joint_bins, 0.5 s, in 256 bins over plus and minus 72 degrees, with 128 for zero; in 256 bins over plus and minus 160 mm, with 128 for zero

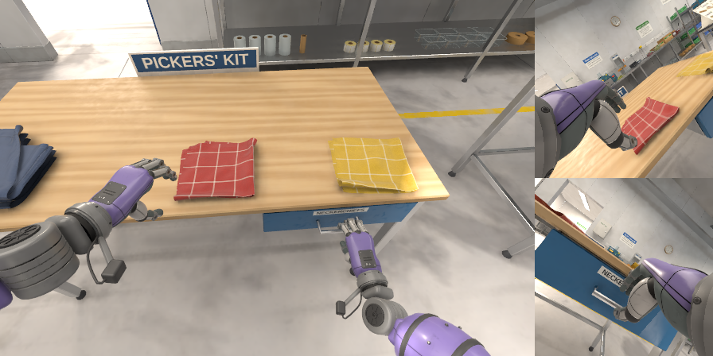R joints 5 33 -35 79 -108 -40 143, 409 -241 734, 71 0 -71, 71 0 71, 34, tips 15 22 124, 21 71 125, 4 71 125, -12 72 121. L joints 24 70 -42 132 -10 -32 71, 427 177 963, 46 -20 -86, -80 34 -50, 59, tips 15 -10 124, 21 -84 125, 4 -84 125, -13 -84 122. Torso joints 495. Base. Head -5 52. Camera 124 -7 1382, 61 -5 -79, -9 -100 0

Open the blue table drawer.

132 127 126 122 126 127 132 91 128 128 128 128 128 128 128 128 128 128 128 128 128 128 128 128 128 128 128 159 128 128 128 128 128 128 128 128 128 128 128 128 128 128 128 128 128 128
